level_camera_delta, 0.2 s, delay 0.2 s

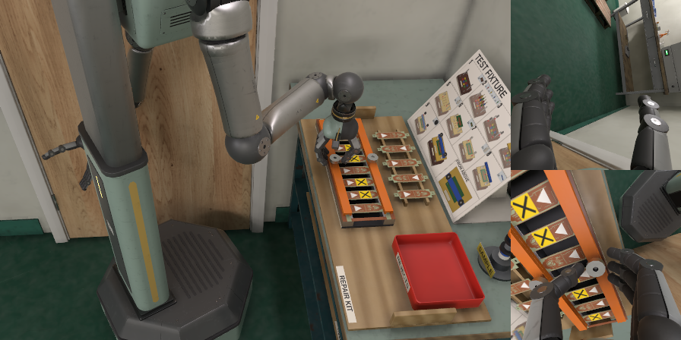R 249 992 1032, 0 100 -1, -98 0 20, 35, tips 0 -27 145, 23 25 146, 0 26 147, -23 25 147. L -564 1190 1151, -64 47 -61, -63 -77 7, 126, tips 0 76 145, 23 -74 147, 0 -74 147, -23 -74 147. Base. Camera 1845, 2 71 70, 100 -3 0

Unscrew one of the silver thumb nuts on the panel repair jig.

R502500500500498500488t500507500i500493500m500492500r500493500 L500500500 B500500500
